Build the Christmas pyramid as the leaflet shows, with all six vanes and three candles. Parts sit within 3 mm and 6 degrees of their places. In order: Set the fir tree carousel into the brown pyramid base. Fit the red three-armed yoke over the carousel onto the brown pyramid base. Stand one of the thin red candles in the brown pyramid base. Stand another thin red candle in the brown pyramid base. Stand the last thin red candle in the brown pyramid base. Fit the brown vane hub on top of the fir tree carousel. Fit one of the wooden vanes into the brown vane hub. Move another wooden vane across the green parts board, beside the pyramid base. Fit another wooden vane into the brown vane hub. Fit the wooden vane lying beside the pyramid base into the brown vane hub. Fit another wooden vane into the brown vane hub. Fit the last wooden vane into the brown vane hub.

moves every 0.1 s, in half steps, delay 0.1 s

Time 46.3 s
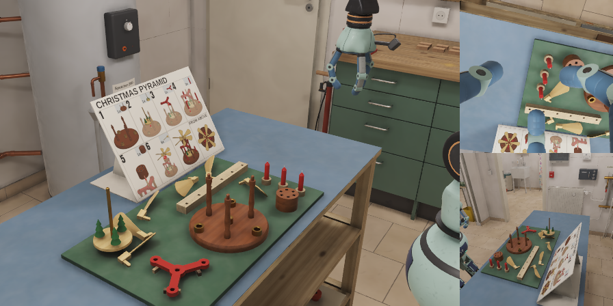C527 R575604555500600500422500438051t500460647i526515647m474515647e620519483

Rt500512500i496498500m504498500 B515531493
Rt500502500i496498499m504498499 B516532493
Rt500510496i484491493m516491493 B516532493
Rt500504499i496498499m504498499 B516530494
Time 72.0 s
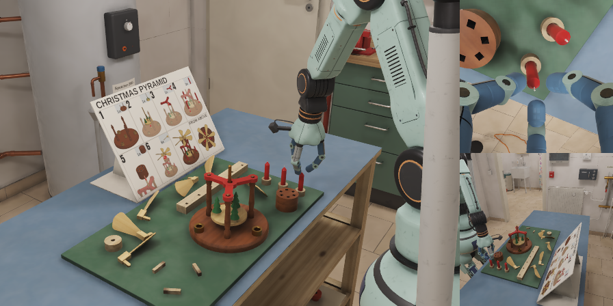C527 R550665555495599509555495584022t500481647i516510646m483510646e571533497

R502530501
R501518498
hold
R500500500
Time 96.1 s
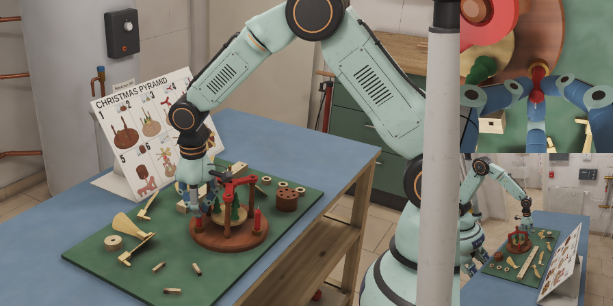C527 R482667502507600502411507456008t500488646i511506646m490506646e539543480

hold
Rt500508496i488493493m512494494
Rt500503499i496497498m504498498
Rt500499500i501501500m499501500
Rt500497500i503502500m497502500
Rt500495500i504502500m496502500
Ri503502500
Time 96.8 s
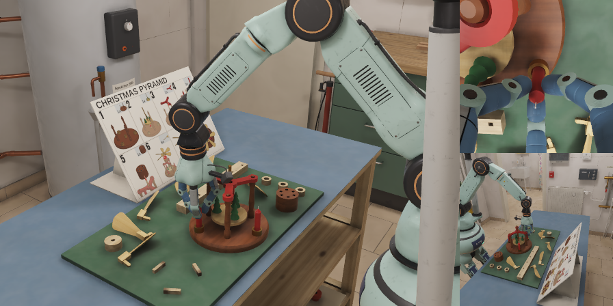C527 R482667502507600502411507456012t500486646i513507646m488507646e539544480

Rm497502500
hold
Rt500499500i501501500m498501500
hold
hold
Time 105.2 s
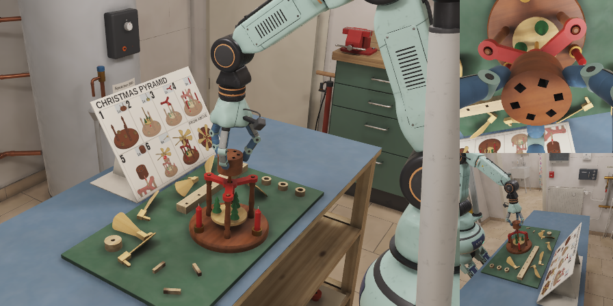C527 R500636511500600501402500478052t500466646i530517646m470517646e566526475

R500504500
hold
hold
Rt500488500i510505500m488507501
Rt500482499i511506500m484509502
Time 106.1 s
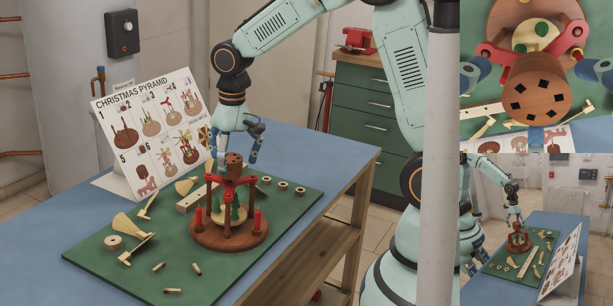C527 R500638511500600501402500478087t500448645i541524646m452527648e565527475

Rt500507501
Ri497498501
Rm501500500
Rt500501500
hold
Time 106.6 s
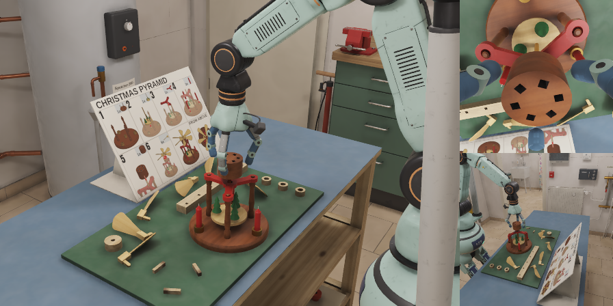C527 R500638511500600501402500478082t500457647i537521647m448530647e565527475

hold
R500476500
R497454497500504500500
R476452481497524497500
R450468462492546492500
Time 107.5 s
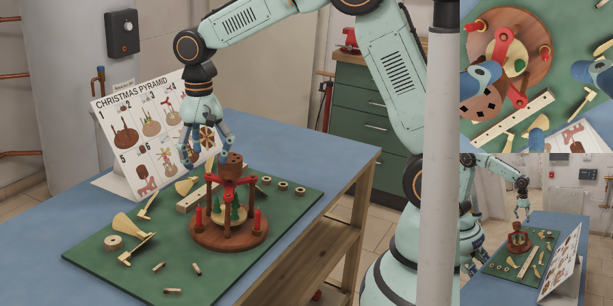C527 R483632500507599492404509528081t500457647i537521647m448530647e555531476

R409568460495558486500
R413574463495554486500
R413580467495552486500
R417582470497550487500
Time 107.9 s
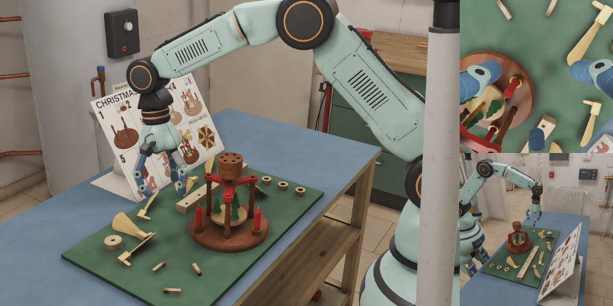C527 R463647491514598484426521564081t500457647i537521647m448530647e534547478

R422580475499548487500
R431574478499542487500
R448560484499534489500
R463544490500524494500
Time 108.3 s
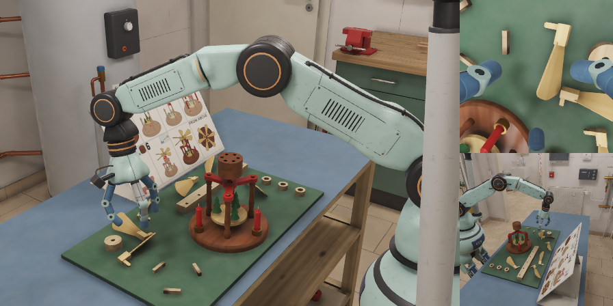C527 R448663485519596478454528584081t500457647i537521647m448530647e517570479

R471534492499518496500
R473530493499518496500
R475528493501516496500
R477526494501514496500
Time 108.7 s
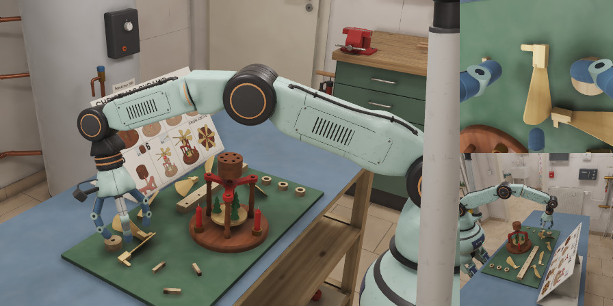C527 R442671483519595475469531590081t500457647i537521647m448530647e511584479

R486516496
R496506499501504498500
hold
hold
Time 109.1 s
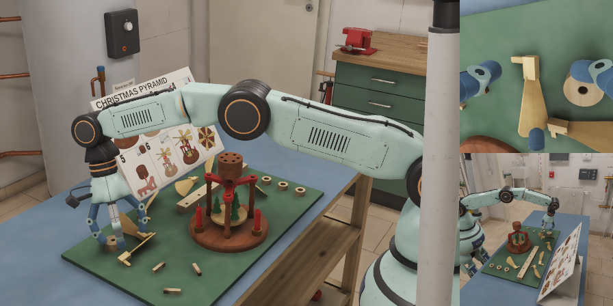C527 R439673483520594474474531592081t500457647i537521647m448530647e509592479

Rt500507500i495497500
Rt500504502i497498502
Rt500504501i497498501
Rt500505501i496498501
Rt500507500i495497500
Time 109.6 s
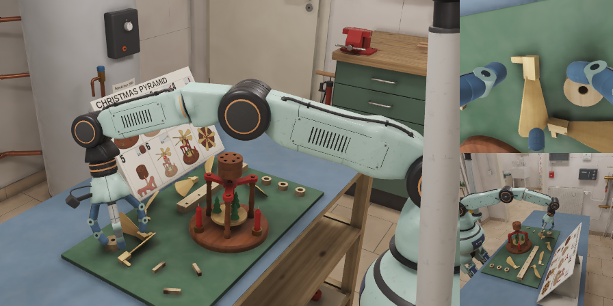C527 R439673483520594474474531592076t500461648i534520648m448530647e509592479

Rt500507500i495497500
Rt500507500i495497500
Rt500508500i495497500
Rt500508499i495497499
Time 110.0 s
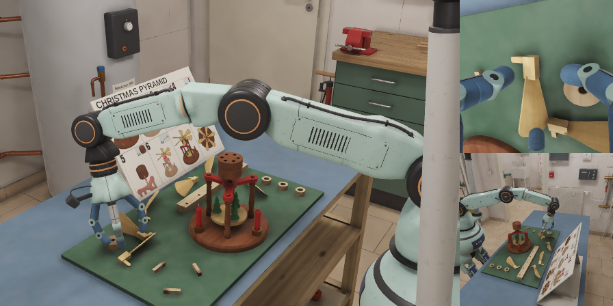C527 R439673483520594474474531592066t500470648i529516648m448530647e509592479

Rt500507499i495497499
Rt500504499i495497499
Ri495497499
Ri495497500
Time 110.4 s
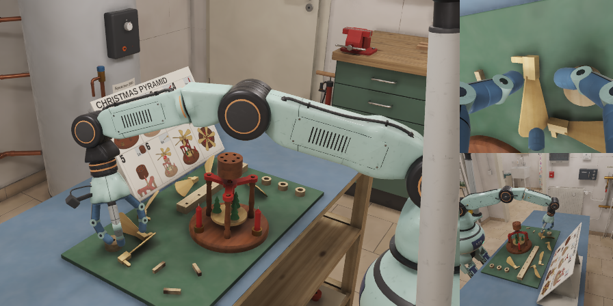C527 R439673483520594474474531592056t500478647i523513647m448530647e509592479

Ri497498500
hold
hold
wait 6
R504512499498500501500
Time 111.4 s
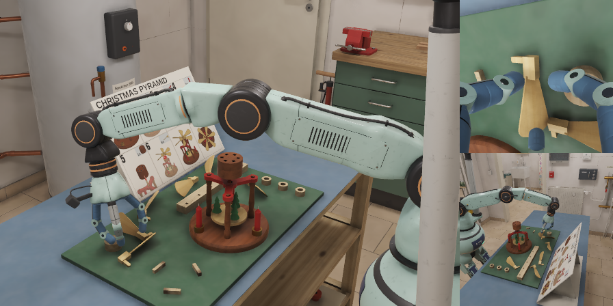C527 R439673483520594474474531592052t500479647i519510647m448530647e509592479

R509524496
R514522495
R516512494
R518508494
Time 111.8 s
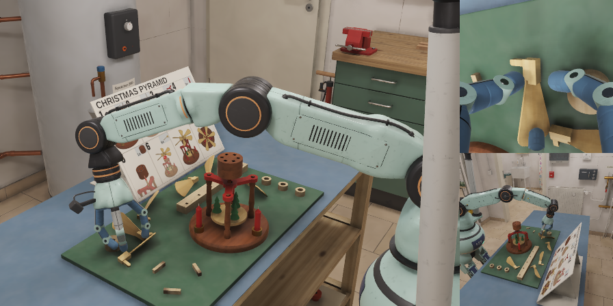C527 R441677482520594473474531591052t500479647i519510647m448530647e509590479

R520510495500498500500
R518508494500494500500
R516508494500490500500
R509504496
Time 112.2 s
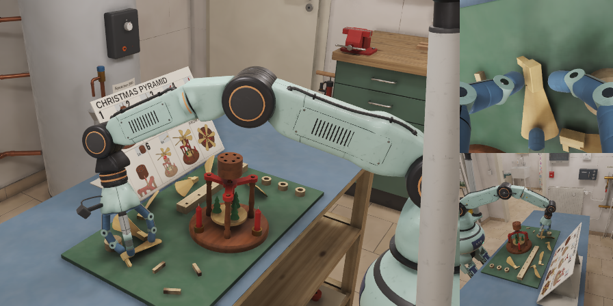C527 R445679481520594473472531591052t500479647i519510647m448530647e511585479

hold
hold
hold
hold
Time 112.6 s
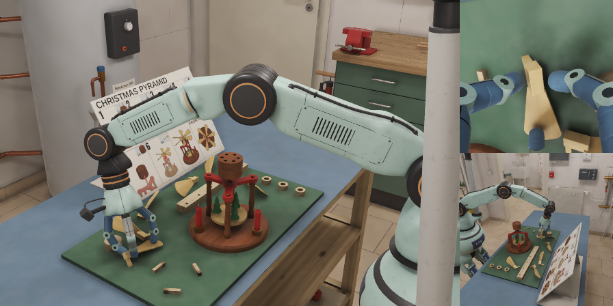C527 R446680480521594474469531590052t500479647i519510647m448530647e511584478

hold
Rt500504501i497498501
Ri496498500
Rt500505500i496498500
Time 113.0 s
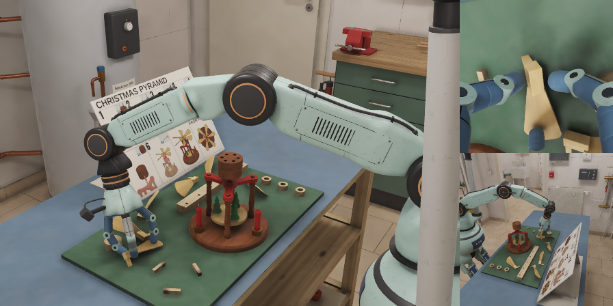C527 R446680480521594474470531590052t500480647i518510647m448530647e511584478

Rt500505499i495497498
Ri495497498
Rt500504499i495497498
Rt500505498i495497498
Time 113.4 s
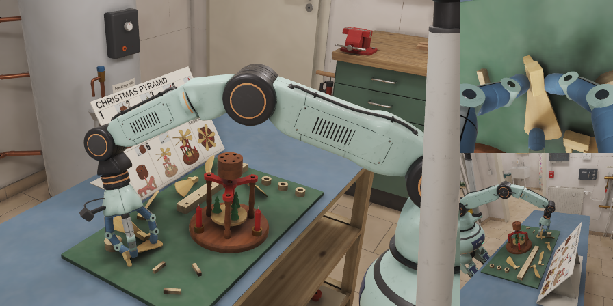C527 R446680480521594474470531590045t500485647i514508647m448530647e511584478

Rt500506498
Rt500507498
Rt500506498
hold
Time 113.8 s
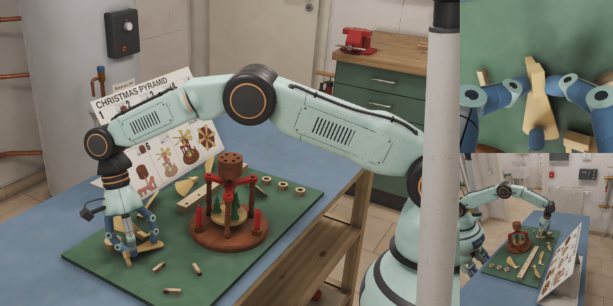C527 R446680480521594474470531590043t500487647i512509647m448530647e511584478

R500502500t500504497
hold
hold
R500496500
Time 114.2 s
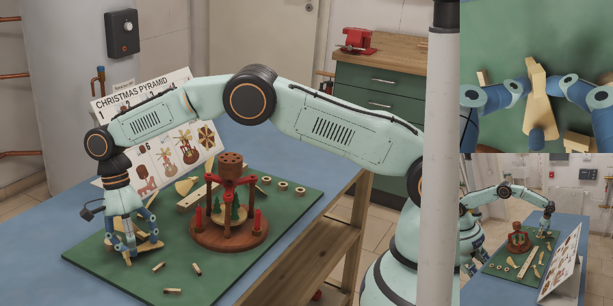C527 R446680480521594474470531590043t500487646i512509647m448530647e511584478

R500492500
R500486500
R500482500
R500474500
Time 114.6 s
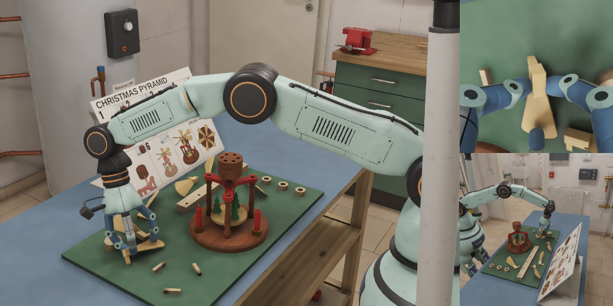C527 R446678480521594474470531590042t500488646i512509647m448530647e511583478

R500470500
R500480500
hold
hold
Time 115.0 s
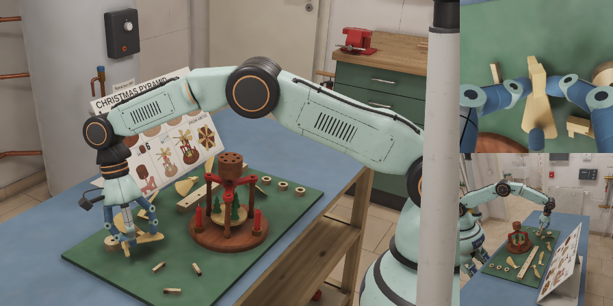C527 R446673480521594474470531590042t500488646i512509647m448530647e512580478

R500500500
R504496501501502498500
R517480505506518493500
R535462509513538489500
R556440517521558485500
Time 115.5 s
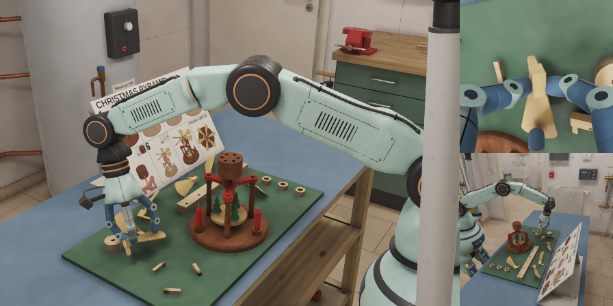C527 R448671480521594475475530592042t500488646i512509647m448530647e513578478

R571426523526572480500
R578418525528576478500
R578416525530576481500
R580414527529578483500
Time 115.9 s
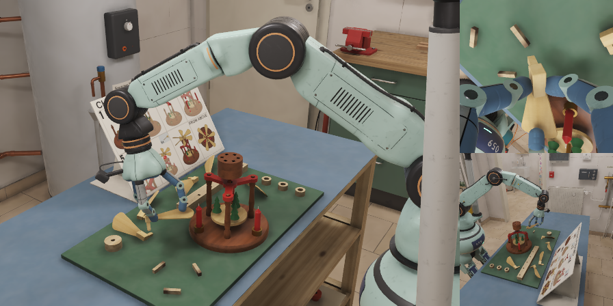C527 R462656485523595481526513596042t500488646i512509647m448530647e524558478

R583416530529576483500
R583422532529574485500
R583422532530576487500
R586426535530578487500
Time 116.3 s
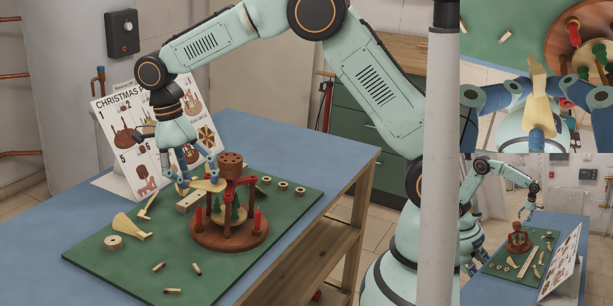C527 R480638491525596488575489566042t500488646i512509647m448530647e541541476

R587430539530578487500
R579448539529572491500
R565468536527562493500
R541492525518540494500
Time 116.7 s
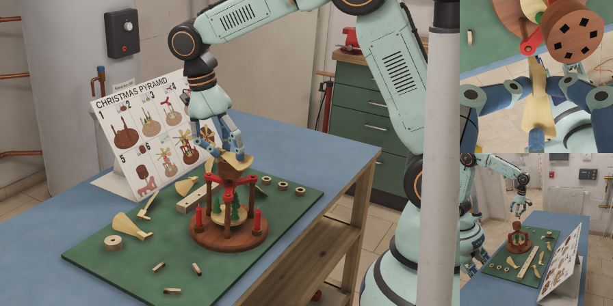C527 R498624499527596495596474511042t500488646i512509647m448530647e557530474

R519512513509520496500
R507514506
R502506501501502498500
R500500500
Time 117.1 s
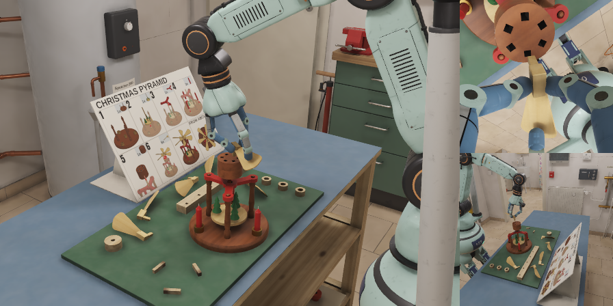C527 R504624503528596498595472489042t500488646i512509647m448530647e560528474

hold
hold
R498510499498498501500
R498518499497498503500
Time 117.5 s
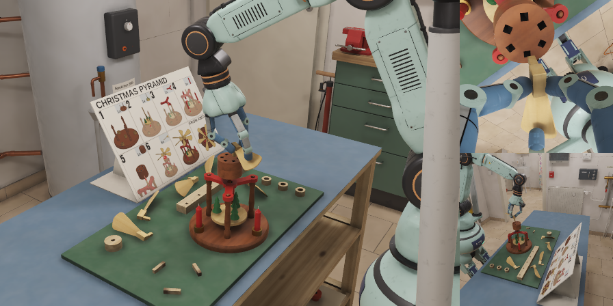C527 R504625503529596497595471489042t500488646i512509647m448530647e560529474

R500522500
R500520500
R498520499
R500518500
